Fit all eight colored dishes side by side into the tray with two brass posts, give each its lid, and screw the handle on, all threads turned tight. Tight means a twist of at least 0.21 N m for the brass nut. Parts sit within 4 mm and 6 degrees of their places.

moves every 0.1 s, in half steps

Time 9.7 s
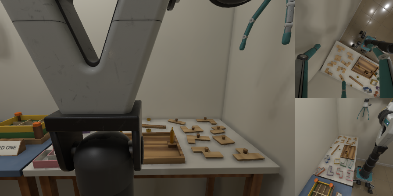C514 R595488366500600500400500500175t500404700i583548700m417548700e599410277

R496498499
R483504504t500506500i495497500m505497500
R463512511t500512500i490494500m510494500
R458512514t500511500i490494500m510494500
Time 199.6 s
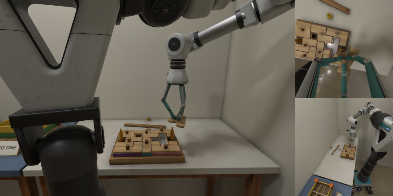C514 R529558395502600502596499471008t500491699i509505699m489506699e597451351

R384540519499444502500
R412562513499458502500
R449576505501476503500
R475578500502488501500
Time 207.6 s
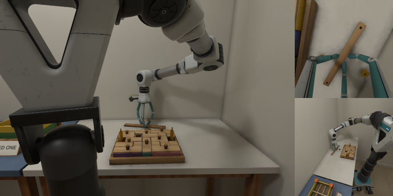C514 R494593457500600500518500598028t500474700i519512699m489508700e562495406

Rt500509497i491494497m508493496
Rm506493497
Rt500509498
Rt500507499i499497500m504491498
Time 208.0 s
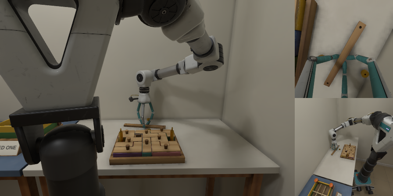C514 R494593457500600500518500598022t500476699i513509698m491509699e562495406

hold
Ri500497500
hold
Rt500508498m503491497
R499494497
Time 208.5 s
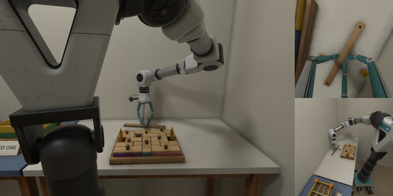C514 R493593457500600500518500598022t500475699i513508698m491508699e562495406

R497480496
R499460490
R500440468500498500500i500497499m502491498
R501428441500494500500
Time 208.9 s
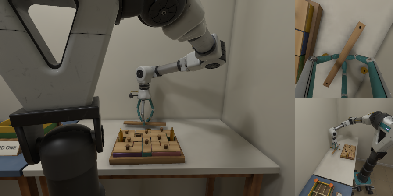C514 R494588455500600500518500598022t500475699i513508698m491507699e564493405

R502424419500492500500
R504426408500492500500
R505430402498492499500t500509498i501496500
R505434397498490499500
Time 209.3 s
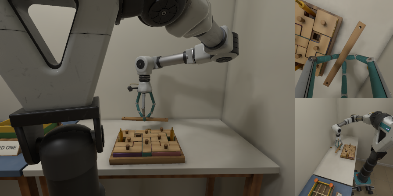C514 R495573438500600501512499599022t500475700i513508698m491507699e572486399

R504440392498490499500
R504444387498490499500
R504452383498490499500
R505460381498488499500
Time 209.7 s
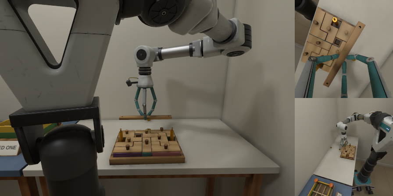C514 R495565420500600501506499600022t500475700i514507698m491507699e579481393

R504476383498490499500
R504494395497490501500
R503512426
R499522461
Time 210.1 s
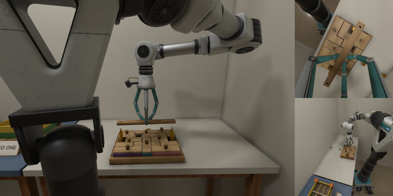C514 R497564401500600500500500600022t500475700i514507698m491507699e583479388

R499518486
hold
hold
hold
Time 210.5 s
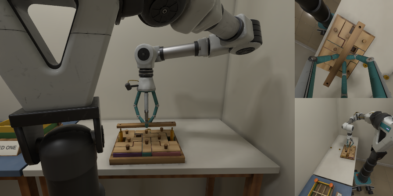C514 R497566400500600499500501600022t500475700i514507698m491507699e583480388

R499500497
R498502499497498501500
R499506502496498503500
R499508502
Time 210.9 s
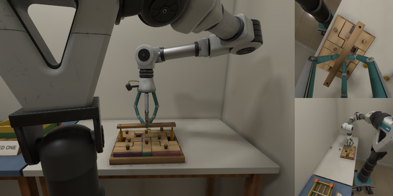C514 R497566400499600498499502600022t500475700i514507698m491507699e583480387

R498508499
R497510496
R497510496
R497512496
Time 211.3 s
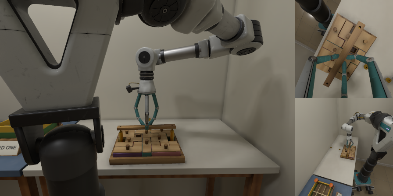C514 R497569400499600498499502600022t500475700i514507698m491507699e583480387

R499510497
R499512497
R499512497
R497512496
